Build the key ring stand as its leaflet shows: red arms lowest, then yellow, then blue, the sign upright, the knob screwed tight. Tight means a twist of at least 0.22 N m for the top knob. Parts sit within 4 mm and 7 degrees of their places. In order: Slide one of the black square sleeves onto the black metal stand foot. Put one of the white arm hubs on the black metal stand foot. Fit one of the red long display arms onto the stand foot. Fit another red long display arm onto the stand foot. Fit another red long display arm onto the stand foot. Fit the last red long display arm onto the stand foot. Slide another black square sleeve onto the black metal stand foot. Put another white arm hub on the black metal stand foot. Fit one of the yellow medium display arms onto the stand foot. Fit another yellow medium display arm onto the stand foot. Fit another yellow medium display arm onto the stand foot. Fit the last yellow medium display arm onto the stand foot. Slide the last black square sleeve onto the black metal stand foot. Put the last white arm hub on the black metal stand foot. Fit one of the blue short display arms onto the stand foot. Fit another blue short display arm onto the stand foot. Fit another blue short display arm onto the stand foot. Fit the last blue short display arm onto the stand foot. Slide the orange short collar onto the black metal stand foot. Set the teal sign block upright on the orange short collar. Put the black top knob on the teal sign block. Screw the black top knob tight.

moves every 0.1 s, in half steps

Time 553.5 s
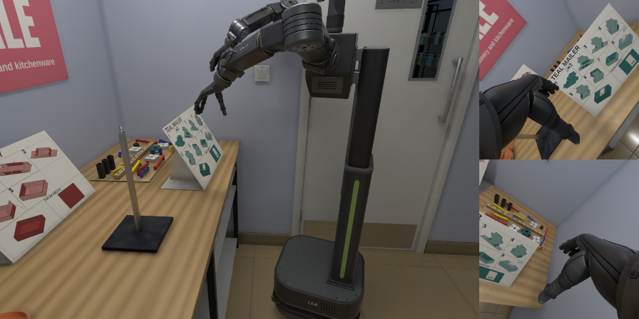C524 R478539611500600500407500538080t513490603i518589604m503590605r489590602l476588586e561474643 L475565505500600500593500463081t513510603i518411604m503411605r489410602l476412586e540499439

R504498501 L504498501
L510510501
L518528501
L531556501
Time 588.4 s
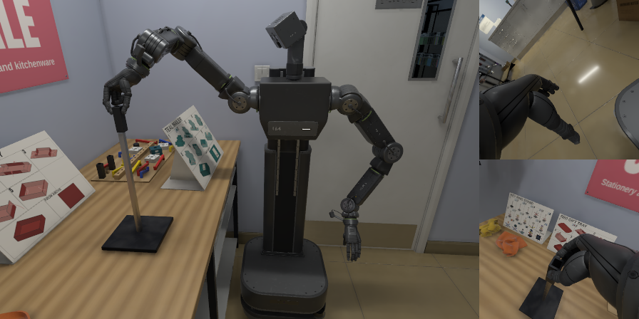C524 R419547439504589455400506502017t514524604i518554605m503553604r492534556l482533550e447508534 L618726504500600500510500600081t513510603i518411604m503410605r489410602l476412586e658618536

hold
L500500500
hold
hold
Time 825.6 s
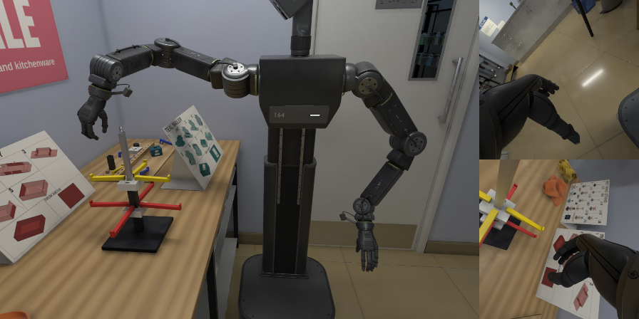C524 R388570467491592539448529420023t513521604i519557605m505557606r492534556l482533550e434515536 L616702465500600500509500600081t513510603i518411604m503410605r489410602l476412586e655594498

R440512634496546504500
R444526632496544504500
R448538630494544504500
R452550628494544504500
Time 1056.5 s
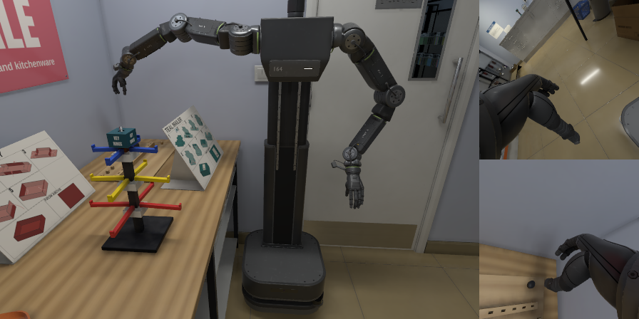C524 R350565620500600500416500555046t513510604i520569605m505569605r492534555l482533550e439492600 L621671525500600500509500600081t513510603i518411604m503410605r489410602l476412586e660563557

B461500500
B469500500
B478500500
B487500500
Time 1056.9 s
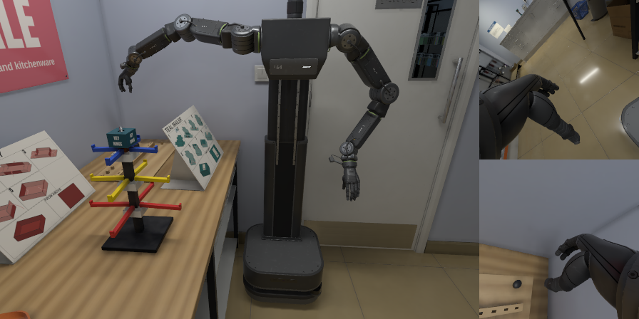C524 R351565634500600500416500555046t513510604i520569605m505569605r492534555l482533550e440492613 L622671539500600500509500600081t513510603i518411604m503410605r489410602l476412586e661563571

hold
hold
hold
hold
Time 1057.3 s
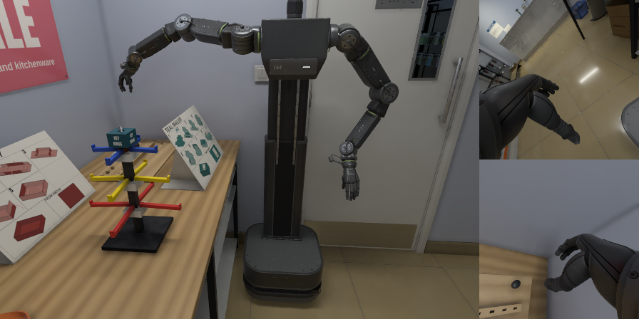C524 R351565633500600500416500555046t513510604i520569605m505569605r492534555l482533550e440492615 L622671539500600500509500600081t513510603i518411604m503410605r489410602l476412586e661563572

hold
hold
hold
hold
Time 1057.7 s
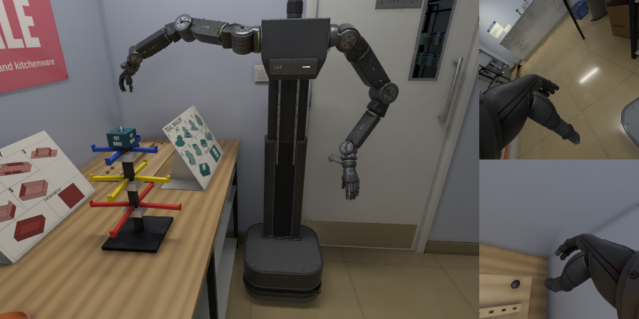C524 R351565634500600500416500555046t513510604i520569605m505569605r492534555l482533550e440493615 L622671540500600500509500600081t513510603i518411604m503410605r489410602l476412586e661563572

hold
R502500498 L502504498
R502508500e500512500 L502510500e500510500
R502520500e500522500 L502522500e500522500
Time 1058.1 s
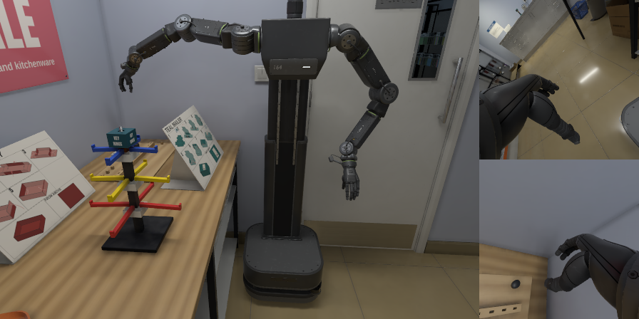C524 R351565634500600500416500555046t513510604i520569605m505569605r492534555l482533550e440493615 L622671539500600500509500600081t513510603i518411604m503410605r489410602l476412586e661563572

R502532498e500534500 L500534500e502534500
R502542498e500544500 L502546498e500546500
R502554498e500554500 L502556498e496554500
R504562498e498560498 L502564498e492560500
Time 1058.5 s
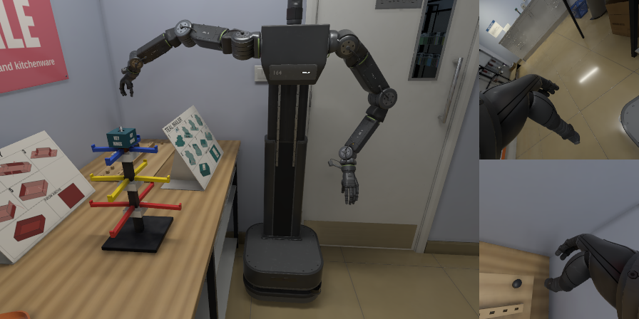C524 R351572634500600500416500555046t513510604i520569605m505569605r492534555l482533550e440499615 L622678539500600500509500600081t513510603i518411604m503410605r489410602l476412586e661570572

R504562498e498560498 L500566500e492562500
R502558500e500558500 L500562500e496560500
R502554500e500558500 L500558500e498558500
R502554500e500556500 L502556500e500556500
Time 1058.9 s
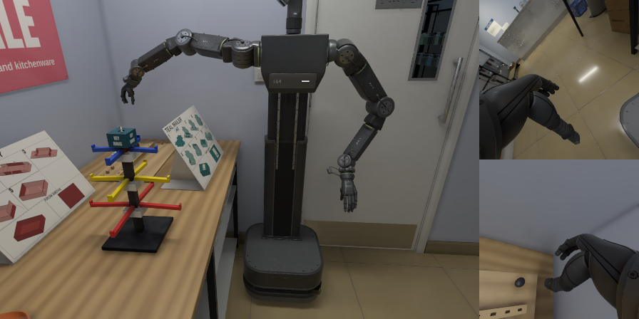C524 R351582634500600500416500555046t513510604i520569605m505569605r492534555l482533550e440509615 L622688540500600500509500600081t513510603i518411604m503410605r489410602l476412586e660579572

R504552498e500554500 L502554500e502554500
R502554498e500556500 L502556500e500556500
R502552498e500556500 L502554498e500554500
R502552498e500554500 L502554498e500554500
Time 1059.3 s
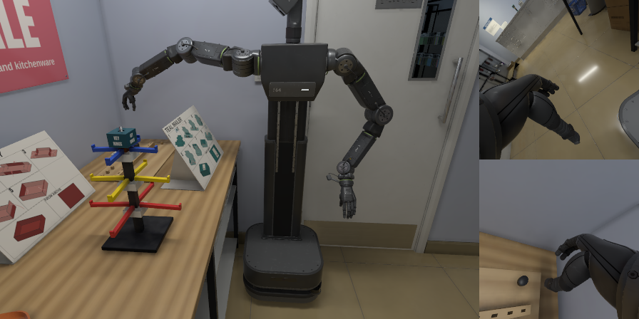C524 R351591634500600500416500555046t513510604i520569605m505569605r492534555l482533550e440518615 L622697540500600500509500600081t513510603i518411604m503410605r489410602l476412586e660588572

R502550498e500554500 L502552498e502554500
R502552498e500554500 L502556500e500556500
R502552500e500554500 L502556500e500556500
R502554500e500556500 L500556500e498556500
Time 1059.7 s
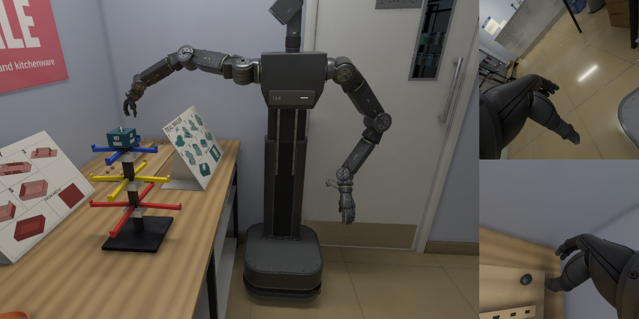C524 R351600634500600500416500555046t513510604i520569605m505569605r492534555l482533550e440526615 L622706540500600500509500600081t513510603i518411604m503410605r489410602l476412586e660597572

R502552500e500554500 L500554500e500554500
R502552498e500554500 L500554500e500554500
R502552498e500554500 L502554498e500554500
R502552498e500554500 L502554498e500554500
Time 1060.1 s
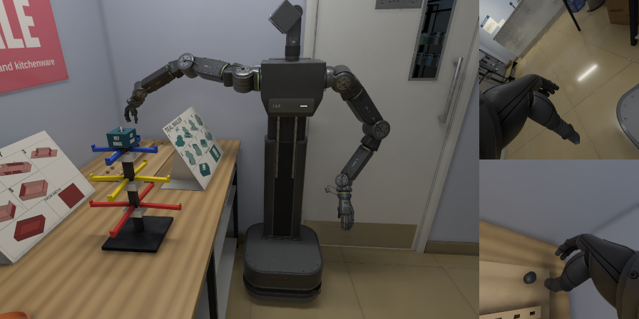C524 R351608634500600500416500555046t513510604i520569605m505569605r492534555l482533550e440535615 L622714540500600500509500600081t513510603i518411604m503410605r489410602l476412586e660605572

R502550498e500554500 L502554498e500554500
R502550498e500554500 L500554500e500554500
R502552498e500554500 L500554500e500554500
R502550500e500554500 L500554500e502554500
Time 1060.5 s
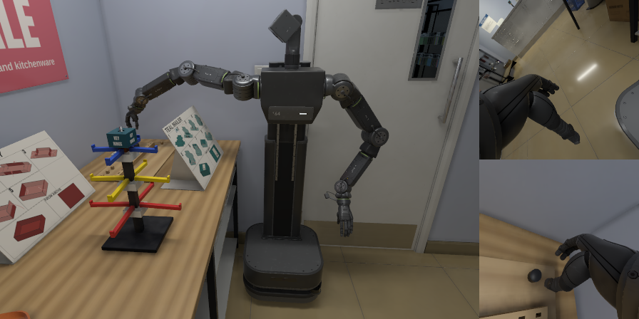C524 R351617634500600500416500555046t513510604i520569605m505569605r492534555l482533550e440544615 L622723540500600500509500600081t513510603i518411604m503410605r489410602l476412586e660614572

R502550500e500554500 L502554500e504554500
R502546500e502552502 L502548500e508552500
R502538500e502546502 L502540500e510544500
R502526498e502532502 L500530500e506532500
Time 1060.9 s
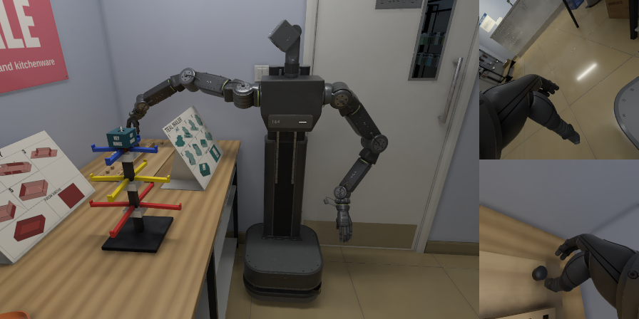C524 R351625634500600500416500555046t513510604i520569605m505569605r492534555l482533550e440552615 L622731540500600500509500600081t513510603i518411604m503410605r489410602l476412586e661622572

R502514498
hold
L502504498
hold
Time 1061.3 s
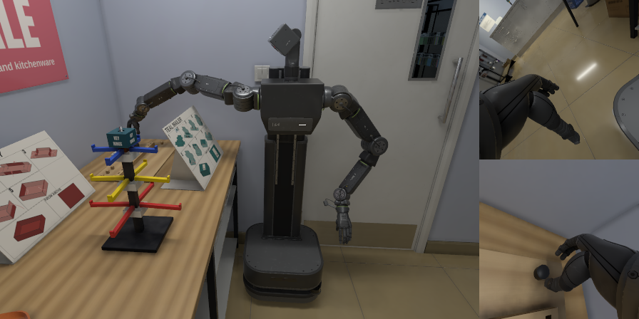C524 R351627634500600500416500555046t513510604i520569605m505569605r492534555l482533550e440554615 L622733540500600500509500600081t513510603i518411604m503410605r489410602l476412586e661624572

hold
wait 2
R504500500
R506502504498500498500e494496490
R508504512e490490480
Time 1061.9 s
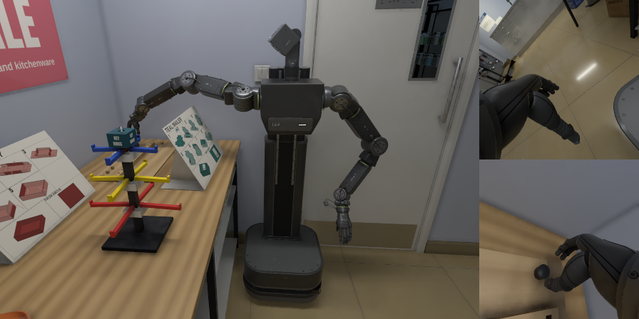C524 R351627634500600500416500555046t513510604i520569605m505569605r492534555l482533550e440554615 L622733539500600500509500600081t513510603i518411604m503410605r489410602l476412586e661624572

R506502520e486490472
R502496526e486492470
R500492524502500502500e490492474
R498490518e492496482
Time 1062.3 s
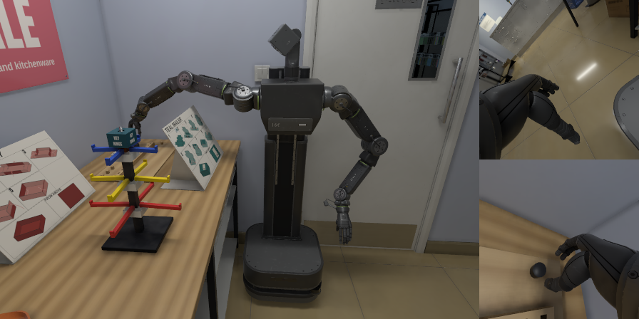C524 R352627638501600499416501555046t513510604i520569605m505569605r492534555l482533550e438553610 L622733539500600500509500600081t513510603i518411604m503410605r489410602l476412586e661624572

hold
hold
hold
R502498500
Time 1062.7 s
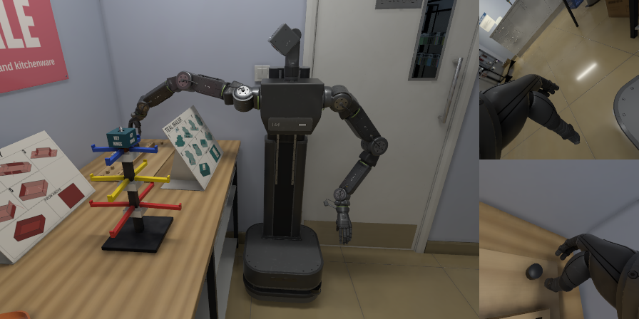C524 R352627639500600500416500555046t513510604i520569605m505569605r492534555l482533550e438552609 L622733539500600500509500600081t513510603i518411604m503410605r489410602l476412586e661624572

hold
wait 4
R500516490
R496536480500498502500
R496558476
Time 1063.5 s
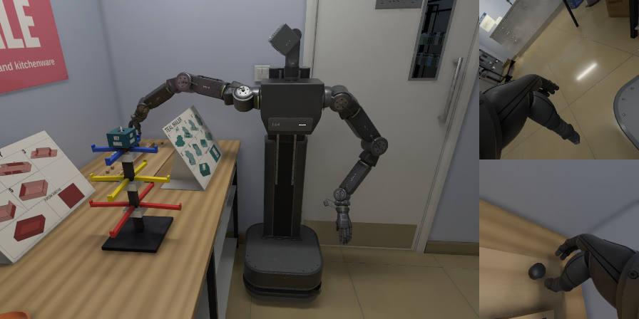C524 R351630638500600500416500555046t513510604i520569605m505569605r492534555l482533550e437554609 L622733539500600500509500600081t513510603i518411604m503410605r489410602l476412586e661624572

R496568478
R498564486500498500500
R500552490
R500532494
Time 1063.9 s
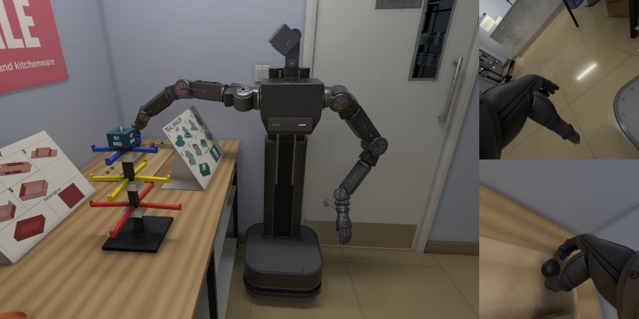C524 R351640635500600500416500554046t513510604i520569605m505569605r492534555l482533550e435561607 L622733539500600500509500600081t513510603i518411604m503410605r489410602l476412586e661624572

hold
hold
hold
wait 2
Rt501510500i498490500m498490500
